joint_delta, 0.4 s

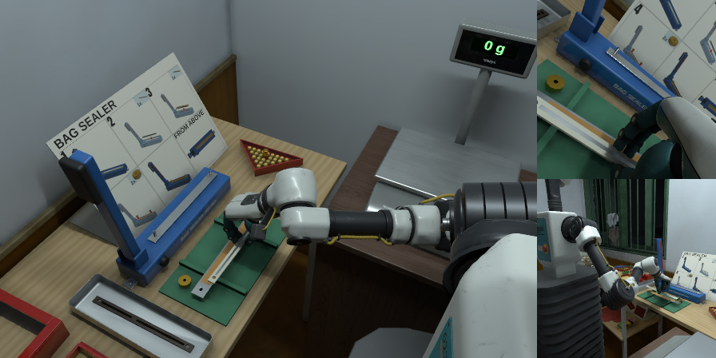R joints -14 42 123 17 -68 39, 395 -383 932, 4 -1 -100, 97 -26 4, 11, tips 15 33 125, 24 59 125, 7 59 126, -10 40 59, -21 39 53. Torso joints 421. Base. Camera 182 221 1722, 18 -70 -69, -97 -25 0

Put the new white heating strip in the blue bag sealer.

R715468329576456356489t502518494i499493498m499491496r499502498l500501499 B500500500
